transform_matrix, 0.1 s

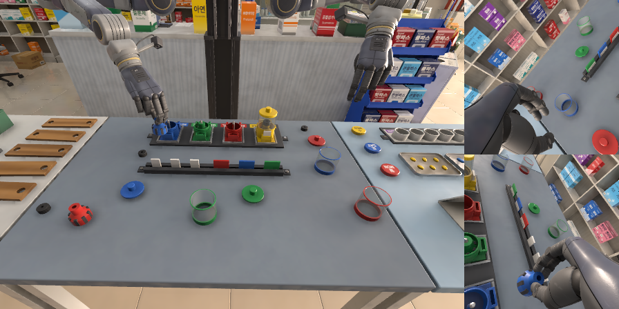R 441 -171 128, 1 0 -100, 72 70 0, 13, tips 15 34 124, 23 62 125, 6 61 124, -10 42 56, -22 42 51. L 425 372 202, 0 0 -100, -93 36 0, 26, tips 15 -26 124, 23 -67 125, 6 -68 126, -10 -40 66, -21 -39 60. Base. Camera 982 36 445, -77 1 -64, 0 100 2
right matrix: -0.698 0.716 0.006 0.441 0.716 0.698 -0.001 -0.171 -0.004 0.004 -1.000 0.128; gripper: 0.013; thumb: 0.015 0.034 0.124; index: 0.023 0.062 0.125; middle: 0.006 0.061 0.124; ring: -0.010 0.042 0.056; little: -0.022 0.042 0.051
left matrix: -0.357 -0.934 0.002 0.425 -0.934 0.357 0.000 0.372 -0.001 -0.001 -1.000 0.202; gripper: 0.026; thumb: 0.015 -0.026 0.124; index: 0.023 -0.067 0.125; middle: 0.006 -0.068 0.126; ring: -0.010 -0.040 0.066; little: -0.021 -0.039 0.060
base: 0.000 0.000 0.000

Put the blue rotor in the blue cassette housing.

right matrix: -0.697 0.717 -0.002 0.390 0.717 0.697 0.000 -0.171 0.001 -0.001 -1.000 0.134; gripper: 0.000; thumb: 0.016 0.053 0.117; index: 0.022 0.051 0.122; middle: 0.005 0.052 0.121; little: -0.021 0.041 0.052
left matrix: -0.357 -0.934 0.003 0.425 -0.934 0.357 0.001 0.373 -0.002 -0.003 -1.000 0.204; thumb: 0.015 -0.027 0.124; middle: 0.006 -0.067 0.126
